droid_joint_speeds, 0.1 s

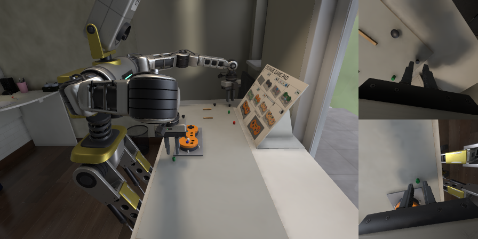R joints 101 37 -115 136 -97 71 9, 277 -115 53, 0 0 -100, -100 1 0, 24. L joints 91 40 -109 40 -76 79 -62, 575 422 55, 0 0 -100, 87 49 0, 24. Torso joints 384. Base. Camera 375 -712 470, -10 90 -43, 99 8 -7

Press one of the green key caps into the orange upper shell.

[0.00, 0.00, 0.00, 0.00, 0.00, 0.00, 0.00, 0.78, -0.01, -0.01, 0.00, -0.01, 0.00, -0.01, 0.00, 0.78, 0.000, 0.000, 0.000, 0.00]
